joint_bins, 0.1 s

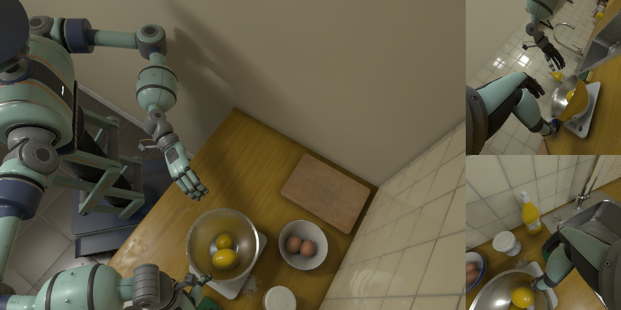R joints 35 106 -33 99 84 -66 111, 458 -628 185, 51 32 -80, -1 -92 -38, 70, tips 15 4 124, 21 89 125, 4 89 125, -13 90 122. L joints 87 -6 -89 93 22 -37 42, 465 -338 184, 51 -47 -72, -1 83 -55, 70, tips 15 -5 124, 21 -89 125, 4 -89 125, -13 -90 122. Torso joints 411. Camera 506 -653 1026, 9 42 -90, 98 -19 0

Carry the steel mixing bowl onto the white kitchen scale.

done
